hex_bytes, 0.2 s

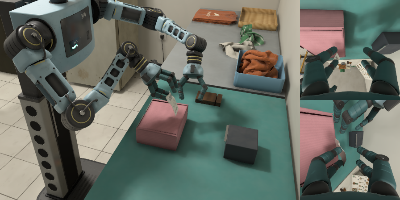R 79 570 923, 75 62 -25, 59 -79 -19, 34, tips 18 -26 131, 19 24 131, -19 23 131, -19 -26 131. L 169 627 974, -10 79 -61, 96 -7 -25, 59, tips 18 38 131, 19 -37 131, -19 -38 131, -19 38 131. Base. Camera 767, 0 55 83, 100 0 0

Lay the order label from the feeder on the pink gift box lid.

8007C680E7D5800800B31800800800800800800800800800800800800800800800800800800787800800800800800800800800800800800800800800800
